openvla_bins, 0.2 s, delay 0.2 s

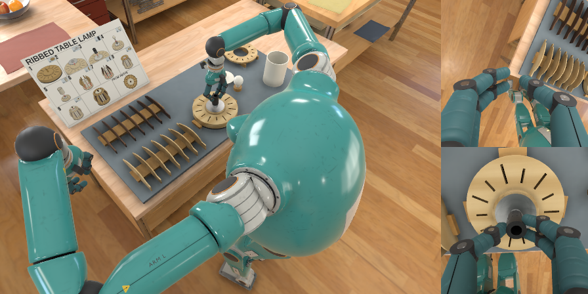R -23 -208 1184, -3 58 82, 71 -56 42, 18, tips 0 -17 145, 12 18 146, -12 18 146. L -358 76 746, -11 34 94, 41 -84 35, 12, tips 0 15 146, 12 -14 147, -12 -14 147. Base. Camera 953, 2 -59 -81

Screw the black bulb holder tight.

128 128 128 130 91 76 55 128 127 128 128 129 128 128 129 128 128 128 128 128 128 128 25 128 128 128 128 128 128 128 128 128 128 128 128
